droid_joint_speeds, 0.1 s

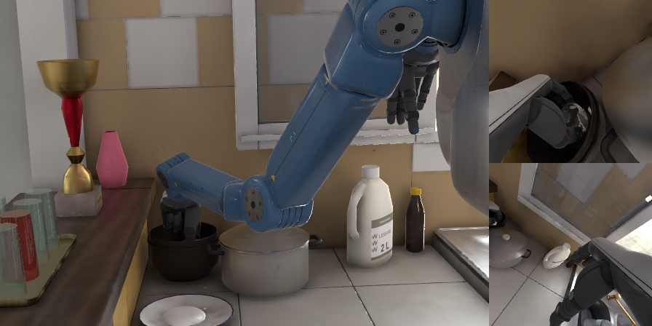R joints 89 18 -90 121 53 -98 100, 596 89 440, 0 0 -100, 100 0 0, 136, tips 21 -15 175, 30 148 177, 6 149 178, -18 150 173, -40 147 146. L joints 31 18 24 58 23 -60 -35, 838 606 73, 3 0 -100, -100 0 -3, 50, tips 21 -29 176, 33 -101 178, 8 -100 178, -14 -61 79, -31 -59 72. Torso joints 616. Camera -966 526 670, 98 -4 -20, -5 -100 -3

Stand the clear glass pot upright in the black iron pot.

[0.00, 0.00, 0.00, 0.00, 0.00, 0.00, 0.00, 0.00, 0.000, 0.000, 0.000, 0.000, 0.000, 0.000, 0.000, 0.000, 0.000, 0.000, 0.000, 0.000, 0.000, 0.000, 0.000, 0.01, 0.01, 0.00, -0.08, 0.01, 0.06, -0.03, 0.74, 0.000, 0.000, 0.000, 0.000, 0.000, 0.000, 0.000, 0.000, 0.000, 0.000, 0.000, 0.000, 0.000, 0.000, 0.000, 0.000]
